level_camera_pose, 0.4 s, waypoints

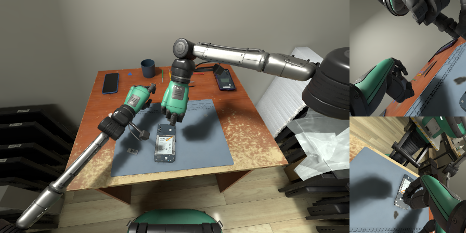R 8 414 304, -11 99 10, -17 8 -98, 0, tips 12 38 124, 21 48 122, 4 55 123, -9 33 67, -19 34 62. L -94 434 436, 26 63 73, -38 76 -52, 10, tips 17 -29 107, 18 -65 108, 6 -43 74, -10 -40 66, -21 -40 60. Base. Head 0 44. Camera 1259, 0 80 60, 100 0 0
R502603326489599510483508402000t500500500i500500500m500500500r500500500l500500500 L477609359526563573462576448010t500500500i500500500m500500500r500500500l500500500 B500500500 E500500

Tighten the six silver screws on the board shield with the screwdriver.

R502604329490599511482509402000t499508497i500499500m501494497l501500500 L476609359526563573462576448010i500501500r500500499
